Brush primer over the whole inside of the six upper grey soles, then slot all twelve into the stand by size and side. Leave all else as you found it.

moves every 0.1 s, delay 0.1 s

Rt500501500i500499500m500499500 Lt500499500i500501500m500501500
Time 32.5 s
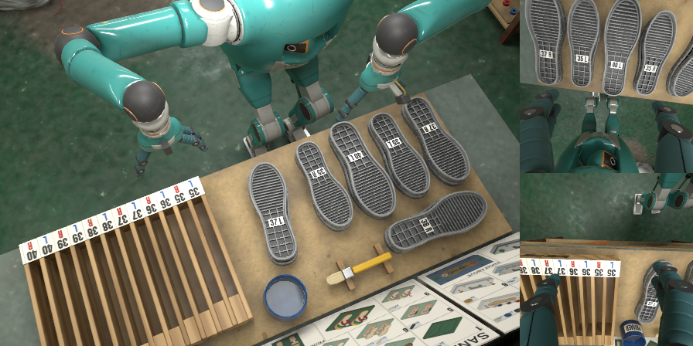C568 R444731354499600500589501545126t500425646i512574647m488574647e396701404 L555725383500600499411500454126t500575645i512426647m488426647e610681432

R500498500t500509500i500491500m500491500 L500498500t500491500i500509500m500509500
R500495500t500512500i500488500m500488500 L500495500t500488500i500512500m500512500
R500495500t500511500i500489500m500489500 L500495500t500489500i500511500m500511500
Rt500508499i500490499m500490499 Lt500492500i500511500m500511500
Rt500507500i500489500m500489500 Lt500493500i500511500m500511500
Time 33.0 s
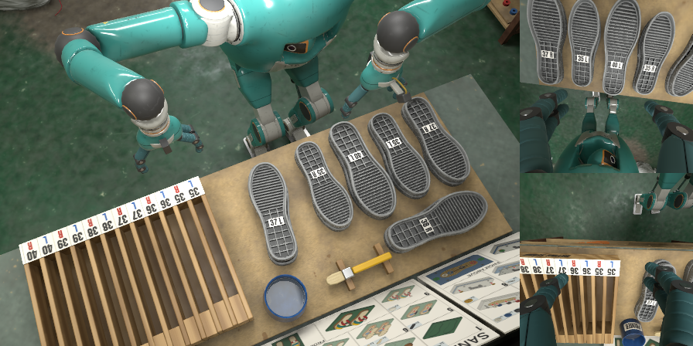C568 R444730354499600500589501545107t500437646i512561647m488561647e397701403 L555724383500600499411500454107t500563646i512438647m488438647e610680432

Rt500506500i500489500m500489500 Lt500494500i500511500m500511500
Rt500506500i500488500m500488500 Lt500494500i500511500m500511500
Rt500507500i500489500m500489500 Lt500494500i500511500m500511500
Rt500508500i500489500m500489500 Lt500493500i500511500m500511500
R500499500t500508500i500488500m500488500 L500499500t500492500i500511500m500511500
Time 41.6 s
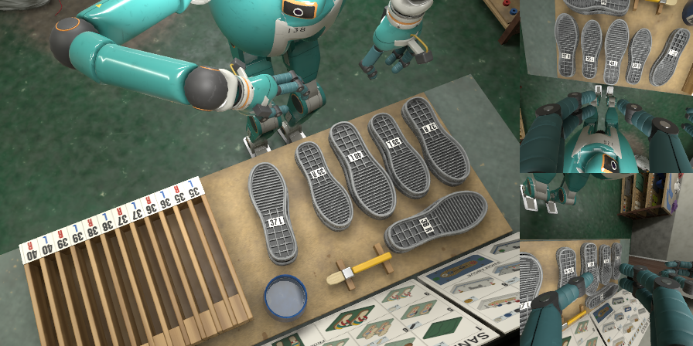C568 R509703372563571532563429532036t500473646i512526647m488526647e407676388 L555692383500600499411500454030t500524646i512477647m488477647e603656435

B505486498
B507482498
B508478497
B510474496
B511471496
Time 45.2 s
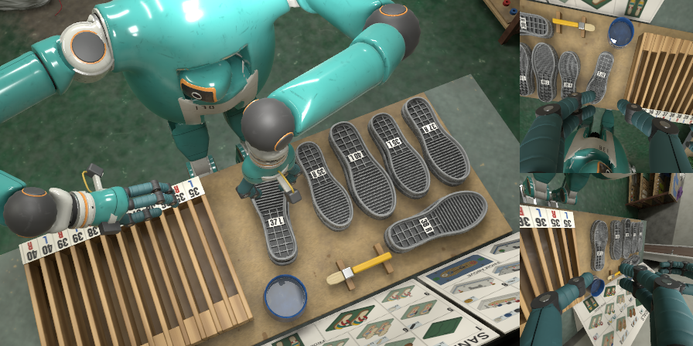C568 R448703317565571527565429527036t500473646i512526647m488526647e348676341 L502700322501600499417500444030t500524646i512477647m488477647e553659376

L542544484500468500500
L543544484500467500500
L543545484500467500500
L542546484500468500500
L543545483500468500500
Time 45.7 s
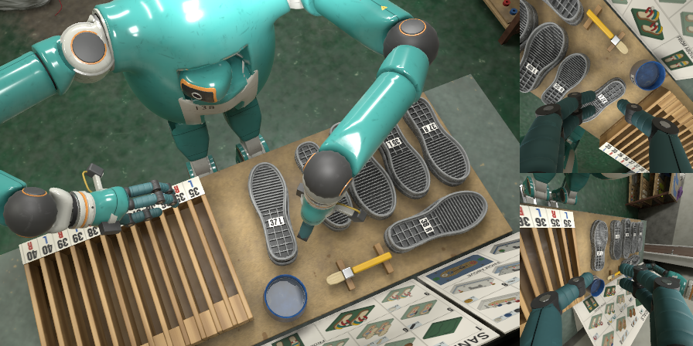C568 R448703317565571527565429527036t500473646i512526647m488526647e348676341 L525724313500600500464500407030t500524646i512477647m488477647e563671378

L543545483500468500500
L542545484500468500500
L540544485500469499500
L537540486500472499500
L527529489499479500500
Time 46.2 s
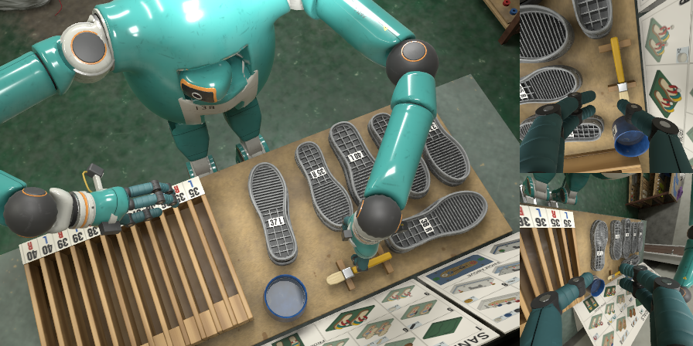C568 R448703317565571527565429527036t500473646i512526647m488526647e348676341 L546746305500600501517501401030t500524646i512477647m488477647e564682377

L517518493499487500500
L508508497500494499500
hold
hold
hold
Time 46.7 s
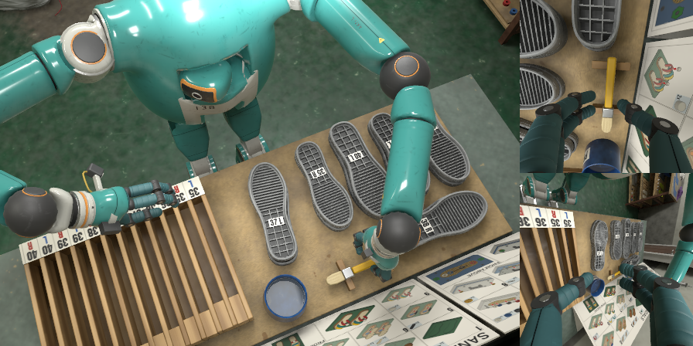C568 R448703317565571527565429527036t500473646i512526647m488526647e348676341 L554755302500600500539500408030t500524646i512477647m488477647e563688375

L500504499
L500510497
L499518496500501500500
L499522496
L499521498499501500500
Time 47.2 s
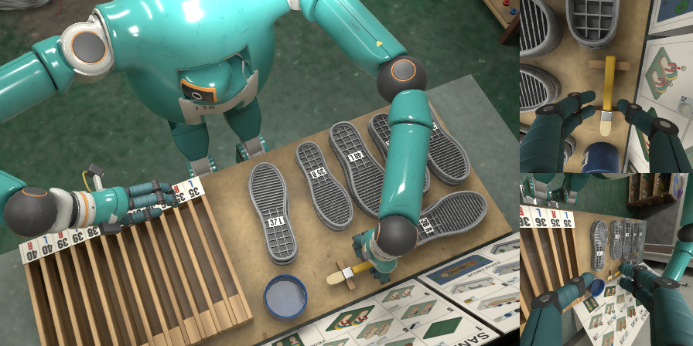C568 R448703317565571527565429527036t500473646i512526647m488526647e348676341 L554761301500600500538500407030t500524646i512477647m488477647e561692374

L500517499
L500513500
L499508500
L499504500
L500501500
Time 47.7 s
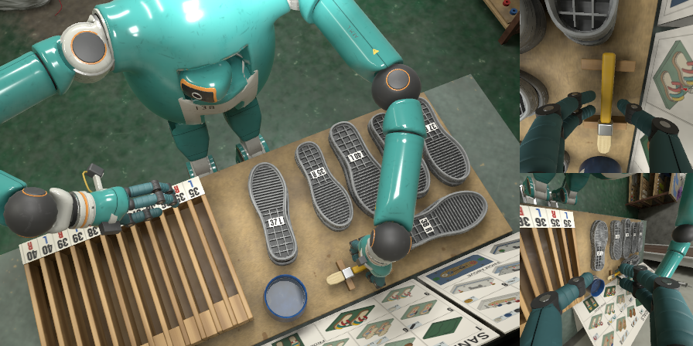C568 R448703317565571527565429527036t500473646i512526647m488526647e348676341 L554768300500600500537499407030t500524646i512477647m488477647e560695373

hold
hold
Lt500494500i500505500m500505500
L501499501
Lt500494500i500505500m500505500
Lt500494500i500505500m500505500
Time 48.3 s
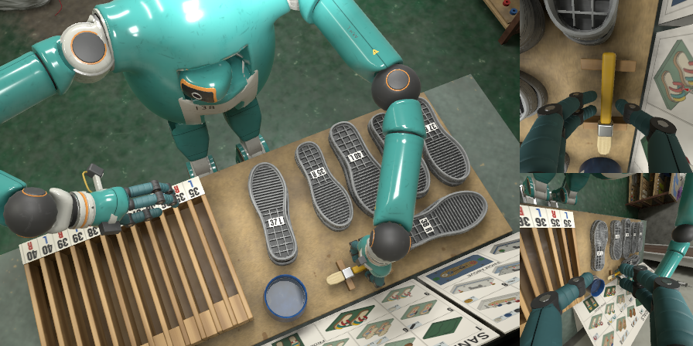C568 R448703317565571527565429527036t500473646i512526647m488526647e348676341 L554768301500600500537499407021t500519646i512481647m488481647e561695374

Lt500494500i500505500m500505500
Lt500494500i500505500m500505500
Lt500499500i500501500m500505500
Lt500494497i500504498m500504498
L500500500t500485492i500511495m500511495
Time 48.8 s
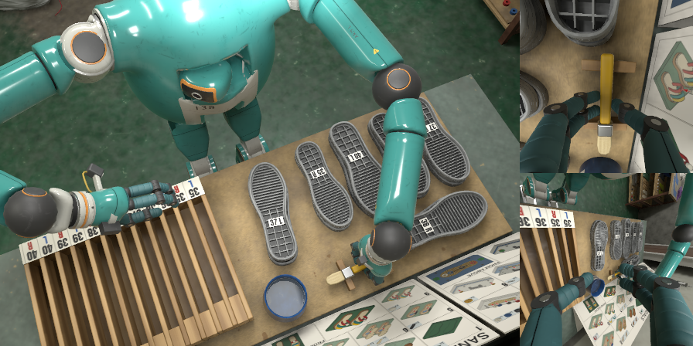C568 R448703317565571527565429527036t500473646i512526647m488526647e348676341 L554768301500600500537499407013t500515646i512484647m488485647e561695374

L500499500t500476487i500518492m500516492
L500492500t500476487i500519492m500518492
L500483500
L497473498499503499500
L492467496497508497500
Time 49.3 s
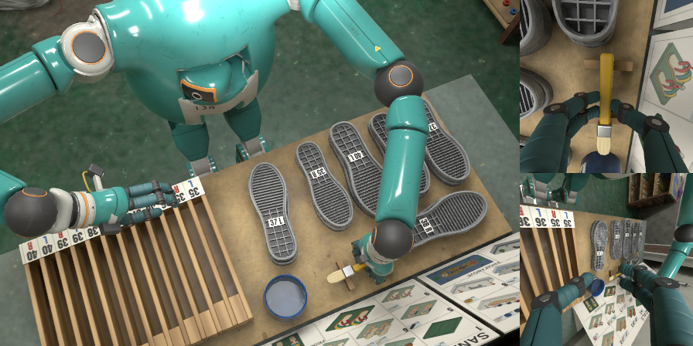C568 R448703317565571527565429527036t500473646i512526647m488526647e348676341 L554763301501600499537499407010t500513645i512485646m488486646e561693374

L482470491492518492500
L472477486487527487500
L465481482485534484500
L462483481484537483500
L461485480484537480500
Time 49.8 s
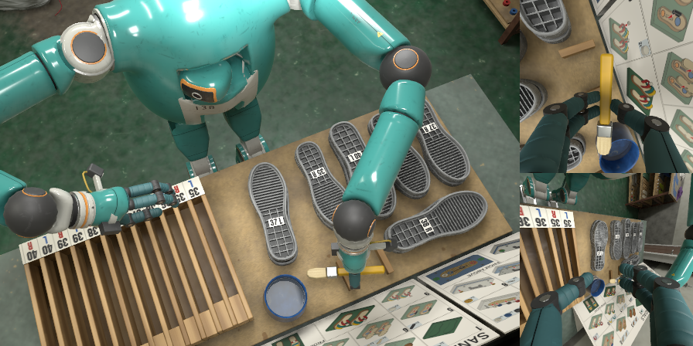C568 R448703317565571527565429527036t500473646i512526647m488526647e348676341 L541749293516596476490477403010t500513645i512485646m488486646e562682375

L462485480485536477500
L461485480487534473500
L462486480489531471500
L463486480489529470500
L467487482490526471500
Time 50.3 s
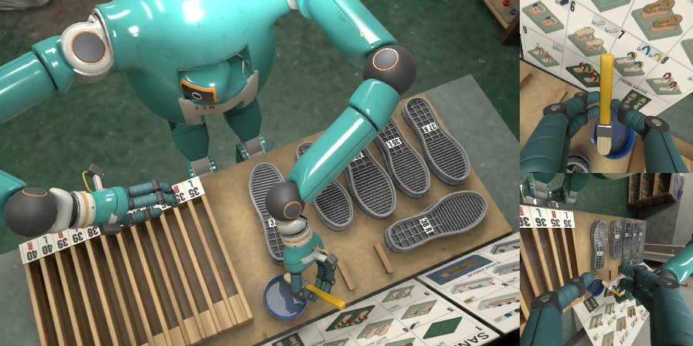C568 R448703317565571527565429527036t500473646i512526647m488526647e348676341 L518739280531571436420483442010t500513645i512485646m488486646e549675369

L475490487492520478500
L484493491495513486500
L493497495497506494500
hold
L500500500500500500500
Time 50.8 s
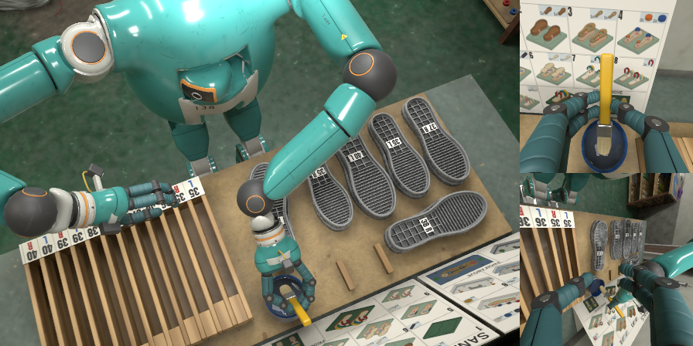C568 R448703317565571527565429527036t500473646i512526647m488526647e348676341 L510736276531557424408500462010t500513645i512485646m488486646e543673366

hold
hold
L500505500
L500512499
L500522498t500478489m500519492
L500529498500500499500
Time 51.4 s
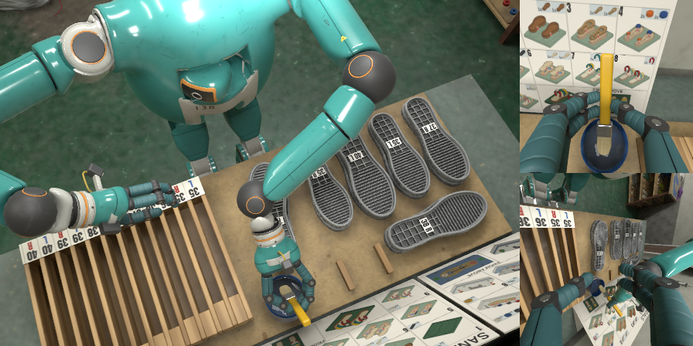C568 R448703317565571527565429527036t500473646i512526647m488526647e348676341 L510739275531557424408500462010t500513645i512485646m488486646e542677365

L500532498499501499500
L500528498499501499500
L500515499
L500500500
L500483500
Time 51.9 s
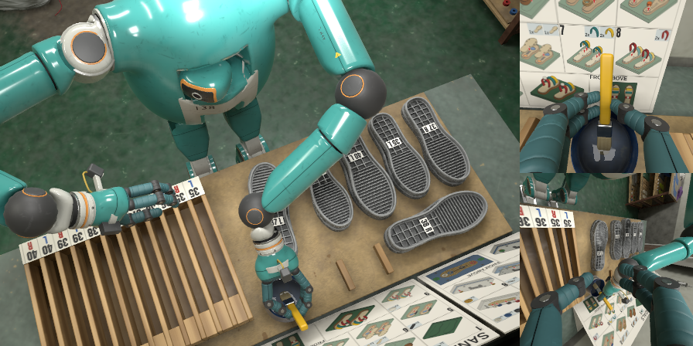C568 R448703317565571527565429527036t500473646i512526647m488526647e348676341 L510752274531556424407501463010t500513645i512485646m488486646e540684364

L501471500
L501465500e503474504
L503466503
L513473511501500500500
L525481521
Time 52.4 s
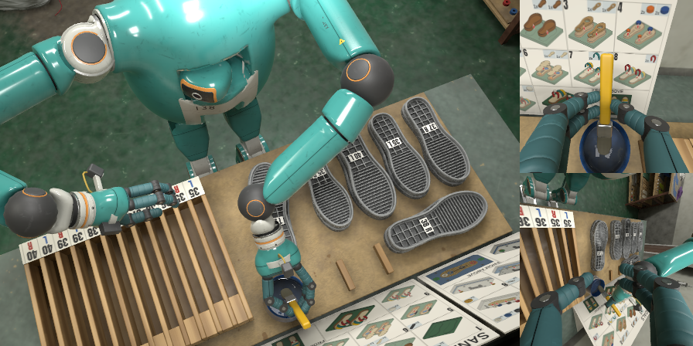C568 R448703317565571527565429527036t500473646i512526647m488526647e348677341 L511736275531556423407501463010t500513645i512485646m488486646e545672367

L538492531502500501500
L546499539503500501500
L549503542e546489536
L550503543502500501500e543490540
L550503543503500501500e542492545
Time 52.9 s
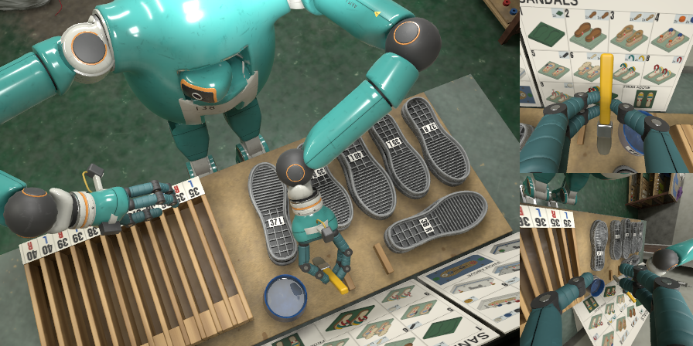C568 R448703317565571527565429527036t500473646i512526647m488526647e348677341 L531734292531559425407501463010t500513645i512485646m488486646e564666380

L550504543503500501500e539496548
L550503542502499501500e535498551
L550503542503499501500e532498556
L550503543503500501500e527499560
L550503543502500501500e522499563
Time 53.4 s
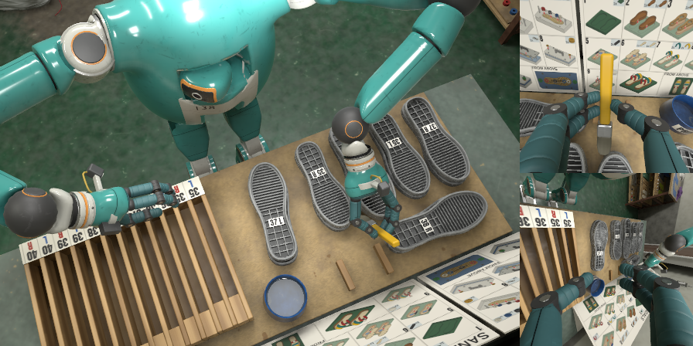C568 R448703317565571527565429527036t500473646i512526647m488526647e348677341 L558735316530563428407501463010t500513645i512485646m488486646e584664407

L550502543502500501500
L549503542503500501500
L548502541
L544503538502500501500
L533502528
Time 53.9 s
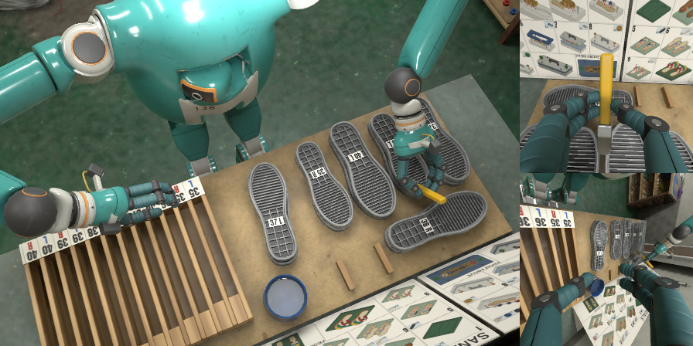C568 R448703317565571527565429527036t500473646i512526647m488526647e348677341 L587737341528566431407501463010t500513645i512485646m488486646e592667448

L520501517501500500500
L509501508
L503500502
hold
hold
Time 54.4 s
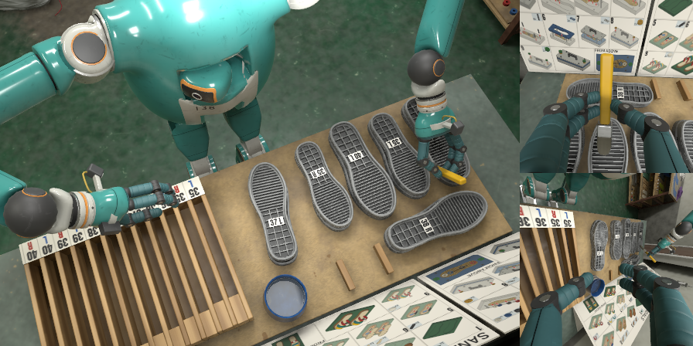C568 R448703317565571527565429527036t500473646i512526647m488526647e348677341 L594738348528567431407501463010t500513645i512485646m488486646e591668455

hold
hold
hold
Le502505502
hold
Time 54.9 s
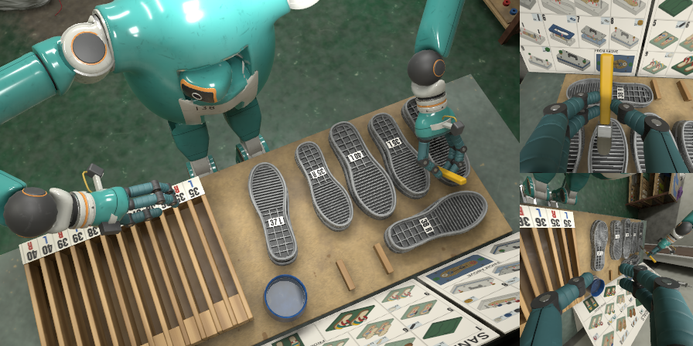C568 R448703317565571527565429527036t500473646i512526647m488526647e348677341 L594737347528567431407501463010t500513645i512485646m488486646e592668455

Le502506503
L500500499500500500500t500479490i500519492m500519491
Le502505503
hold
Le501505501
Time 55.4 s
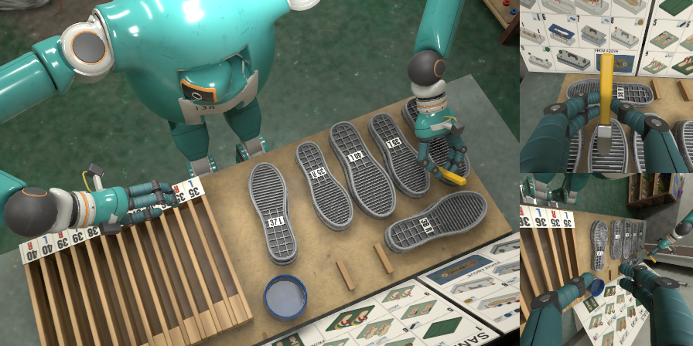C568 R448703317565571527565429527036t500473646i512526647m488526647e348676341 L594737347528567432407501463010t500513645i512486646m488486646e592671455

hold
Le501505502
Le501506502
Le501507502
L500499500e501507502
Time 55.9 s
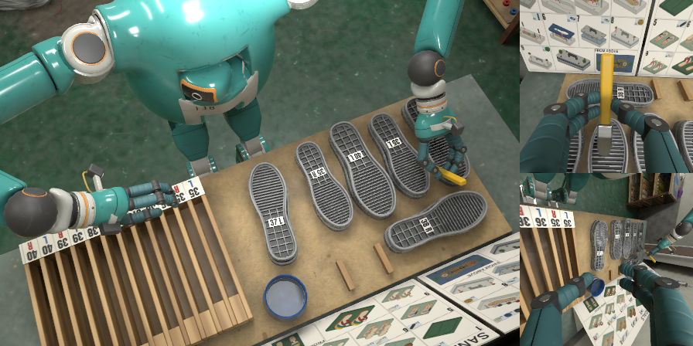C568 R448703317565571527565429527036t500473646i512526647m488526647e348677341 L594738348528568432407501463010t500513645i512486646m488486646e593673456

Le501507502
Le501507503
Le501508501
Le501509503
Le502512504
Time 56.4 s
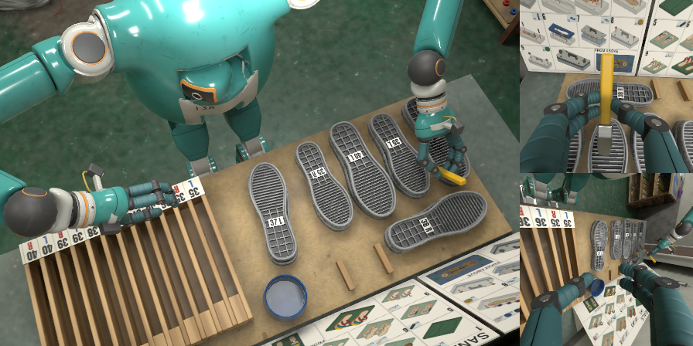C568 R448703317565571527565429527036t500473646i512526647m488526647e348677340 L595738348528568432407501463010t500513645i512486646m488486646e593678458

Re500496501 Le501512504
Le503516503
Le503518504
Le501517504
Re499504498 Le501526502
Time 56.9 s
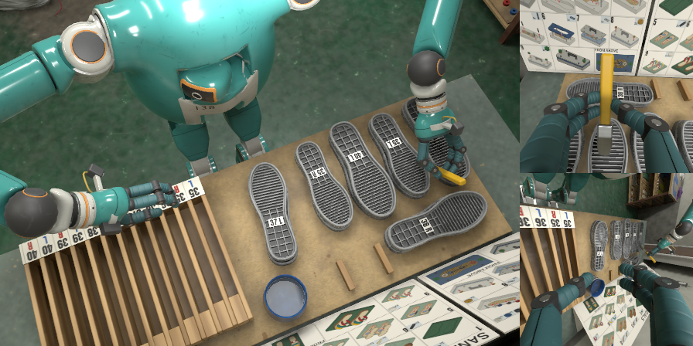C568 R448703317565571527565429527036t500473646i512526647m488526647e348676341 L595738347528567432407501463010t500513645i512486646m488486646e594687459

L500498500e501531505
Le500537502
Le498537501
Le496542498
Le495540496
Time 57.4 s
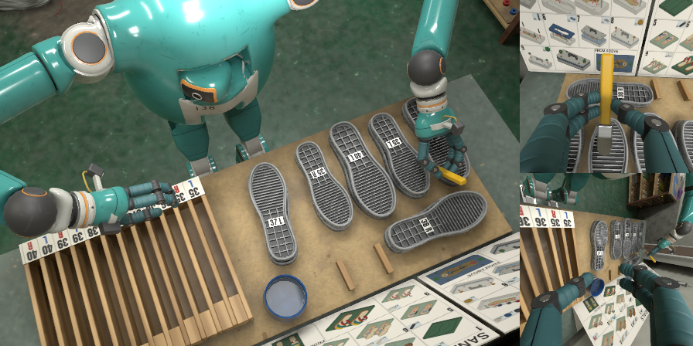C568 R448703317565571527565429527036t500473646i512526647m488526647e348676341 L594737348528567432407501463010t500513645i512486646m488486646e594706460

L500501500e496527497
hold
L500499500500500500500
hold
hold
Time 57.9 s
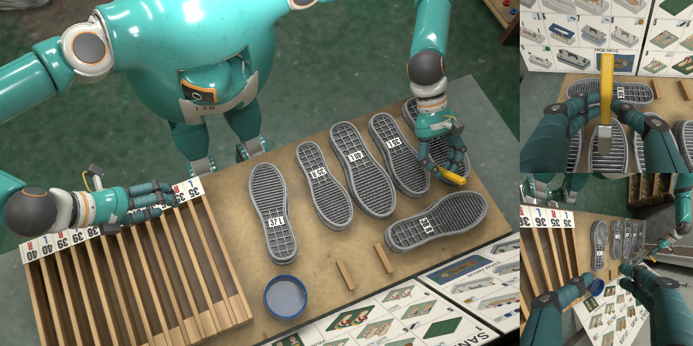C568 R448703317565571527565429527036t500473646i512526647m488526647e348677341 L595738348528568432407501463010t500513645i512486646m488486646e593713459

L508500507
L518500515501500501500
L532502527
L541503535501500501500e490493538
L535502531501500501500
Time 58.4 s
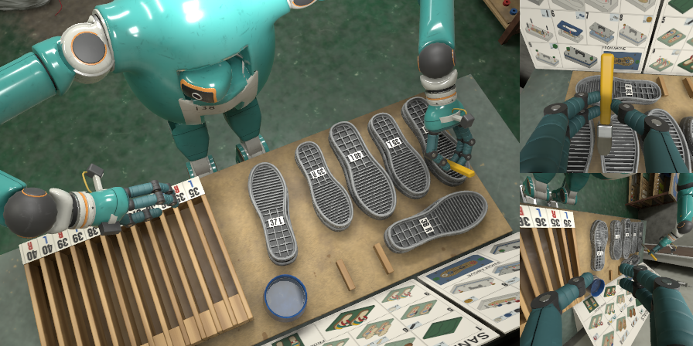C568 R448703317565571527565429527036t500473646i512526647m488526647e348677341 L602738354527568432407501463010t500513645i512486646m488486646e591709467

L524501521
L512501510501499500500
hold
hold
hold
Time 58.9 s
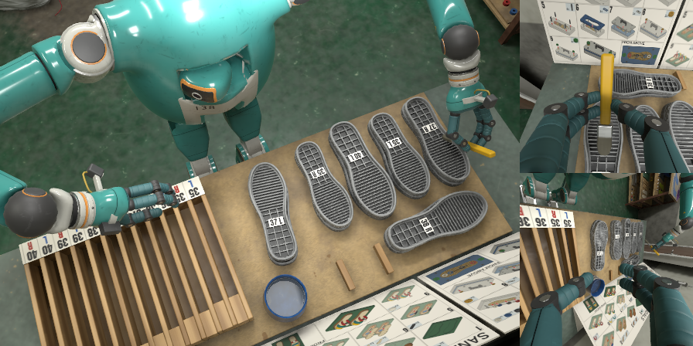C568 R448703317565571527565429527036t500473646i512526647m488526647e348677341 L613739364527570434407500463010t500513645i512486646m488486646e588709476

L498505505501500500500
L497511509501501500500
L496517510
L496519509
L497520505
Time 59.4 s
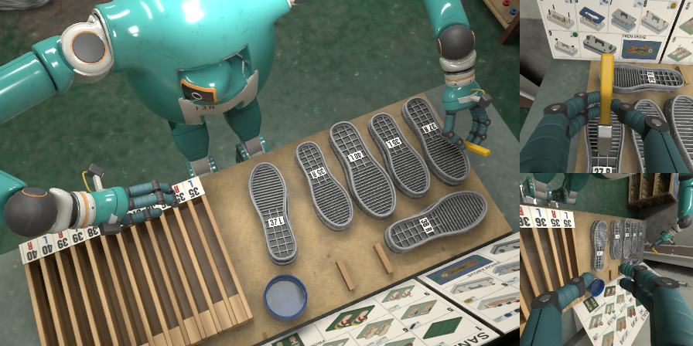C568 R448703317565571527565429527036t500473646i512526647m488526647e348677341 L612744367527570434407501463010t500513645i512486646m488486646e586712480

L499519500
L504512485
L509505472
L508501464
L506501462
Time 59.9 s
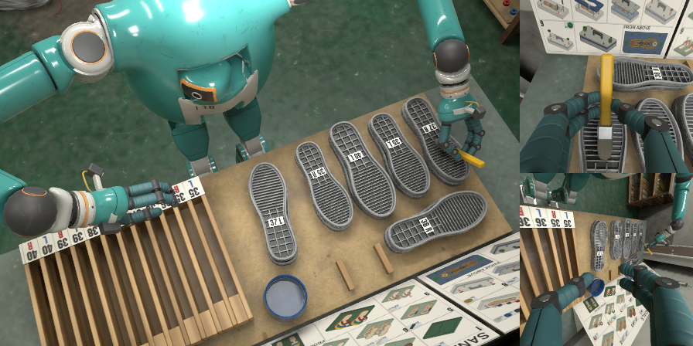C568 R448703317565571527565429527036t500473646i512526647m488526647e348677341 L613750362527570434407501464010t500513645i512486646m488487646e588715475

L509500464
L512499469
L507492484
L499486504
L490486530e494499529
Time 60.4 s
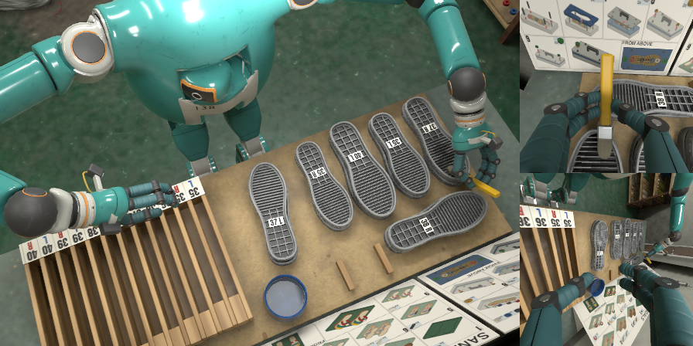C568 R448703317565571527565429527036t500473646i512526647m488526647e348677341 L618749346527571434407501463010t500513645i512486646m488487646e592717458

L482490551e482519546
L478494566e469535555
L477496574e461529563
L478501571e460511565
L480505562e460502557
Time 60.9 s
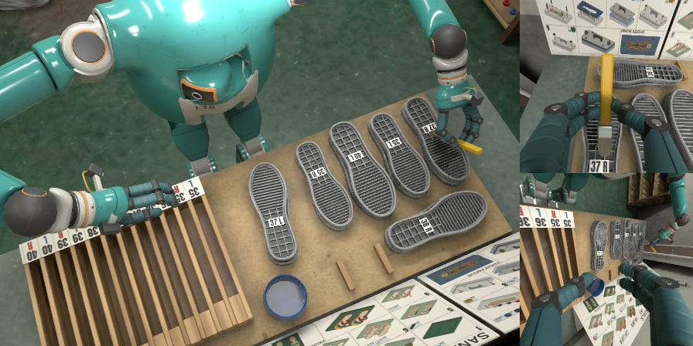C568 R448703317565571527565429527036t500473646i512526647m488526647e348676341 L609744373527570434407501463010t500513645i512486646m488487646e580726482

L486510542
L492516521
L494514504
L491506495
L493501489
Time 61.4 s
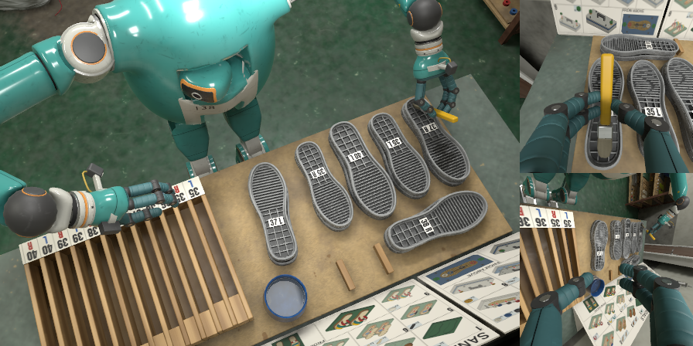C568 R448703317565571527565429527036t500473646i512526647m488526647e348677341 L601750391527570434407501463010t500513645i512486646m488486646e566729499

L498500486
L506500479
L511501471
L514500467i500519491
L514500467
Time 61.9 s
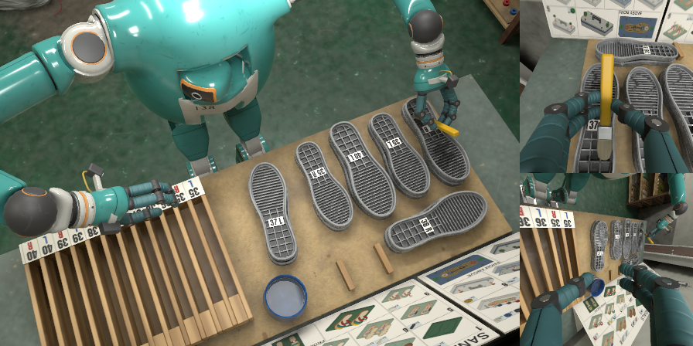C568 R448703317565571527565429527036t500473646i512526647m488526647e348677341 L602750382526570434407501463010t500513645i512486646m488487645e573729491

L512500467
L510501466
L508501465
L507501464e512504465
L509501465e509506465
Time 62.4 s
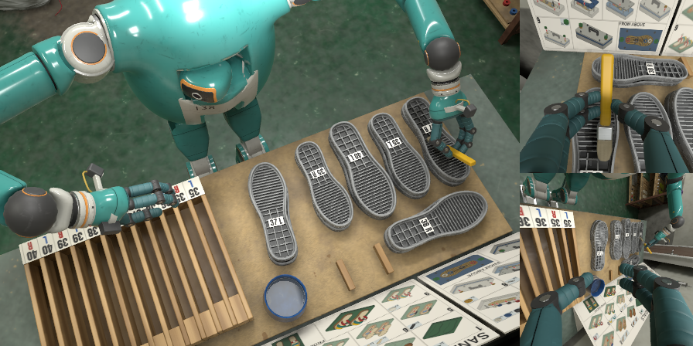C568 R448703317565571527565429527036t500473646i512526647m488526647e348677341 L609750362527571434407501463010t500513645i512486646m488487645e585728470

L512501467
L514500472
L516500477
L516500481
L516500484
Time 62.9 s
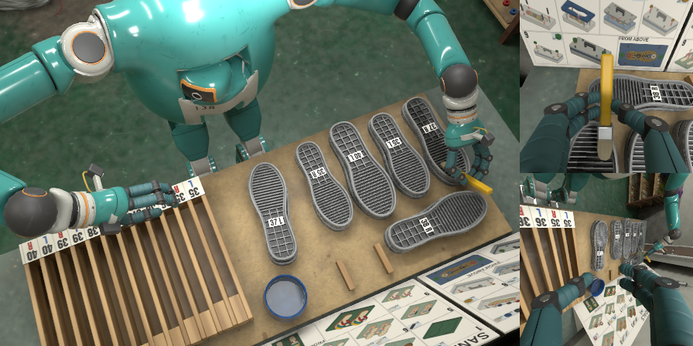C568 R448703317565571527565429527036t500473646i512526647m488526647e348677341 L616751346527571434407501463010t500513645i512486646m488487645e588728455

L516500489499500500500
L515500494
L514500502m500517493
L512500508
L509500513
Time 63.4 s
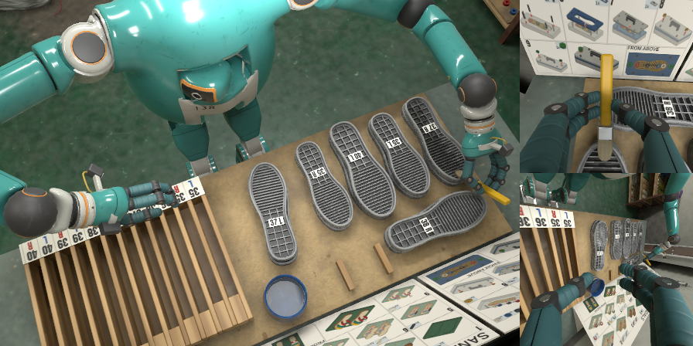C568 R448703317565571527565429527036t500473646i512526647m488526647e348677341 L624750343527570434407501463010t500513645i512486646m488487645e589727452

L505500516
L502494514
L500485509
L497483508e501494506
L491487512
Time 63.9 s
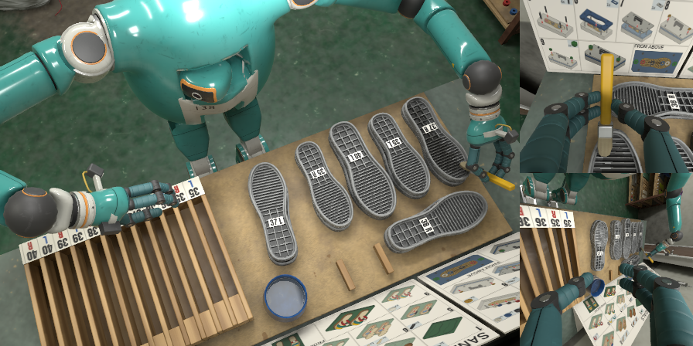C568 R448703317565571527565429527036t500473646i512526647m488526647e348677341 L626747349527570434407501463010t500513645i512486646m488487646e589724458

L482487521
L475484531
L475485531
L482489522e494499520
L491494511
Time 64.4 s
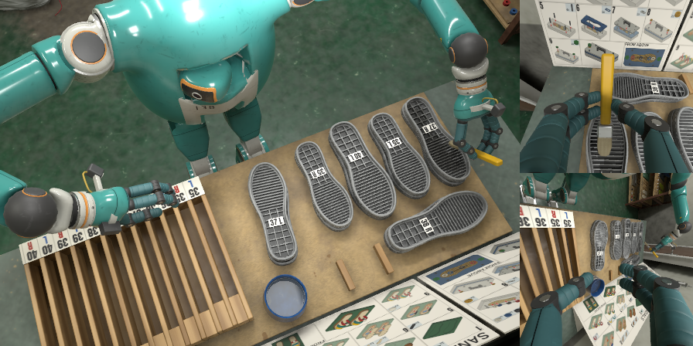C568 R448703317565571527565429527036t500473646i512526647m488526647e348677341 L615739363527570434407501463010t500513645i512486646m488487646e587721472

L497498504
hold
hold
L496502513
L490505527499499500500
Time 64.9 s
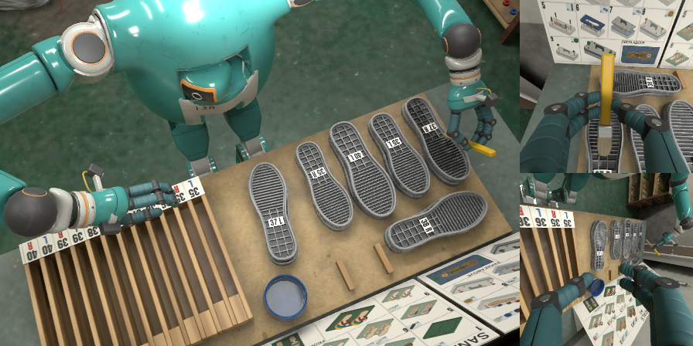C568 R448703317565571527565429527036t500473646i512526647m488526647e348677341 L613738365527570434407501463010t500513645i512486646m488487646e585722475

L483510543
L479514551499500500500
L479516549
L483516539
L491517523
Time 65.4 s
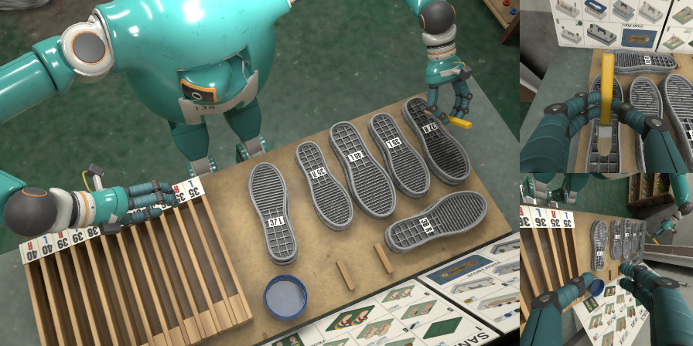C568 R448703317565571527565429527036t500473646i512526647m488526647e348677341 L604744388527569433407500463010t500513645i512486646m488487646e568729497

L498518509
L505512503
L511504501
L513501496
L511500488
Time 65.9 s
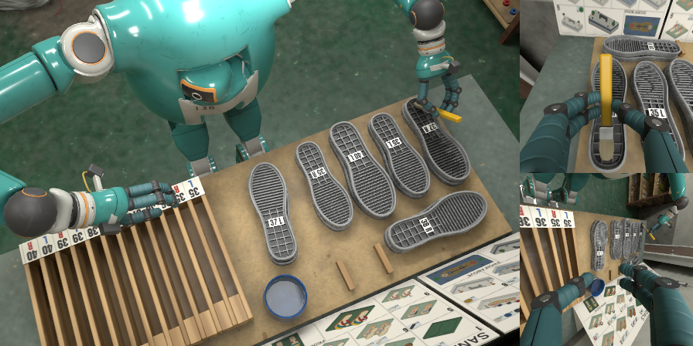C568 R448703317565571527565429527036t500473646i512526647m488526647e348677341 L605750392527569433407500463010t500514645i512486646m488487645e565731499

L511500477
L511501469e520504473
L511501466
L512500466
L514500467
